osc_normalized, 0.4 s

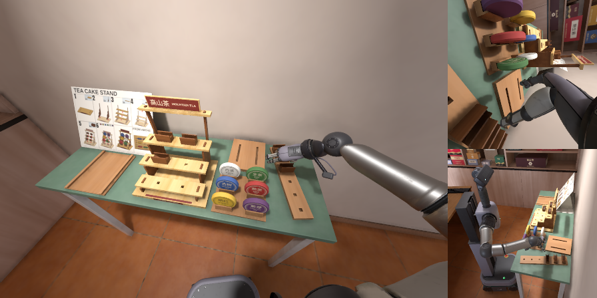R 494 -262 113, 50 -5 -87, 10 100 0, 77, tips 13 -6 104, 19 81 107, 5 85 105, -9 34 55. Base. Head -5 45. Camera 131 -10 559, 70 -6 -71, -9 -100 0

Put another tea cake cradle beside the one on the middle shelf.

[-0.014, -0.269, -0.182, 0.007, -0.001, 0.020, -0.91, 0.000, 0.000, 0.000, 0.000, 0.000, 0.000, 0.000, 0.000, 0.000, 0.000, 0.000, 0.000, 0.000, 0.000, 0.000, 0.000, 0.000]
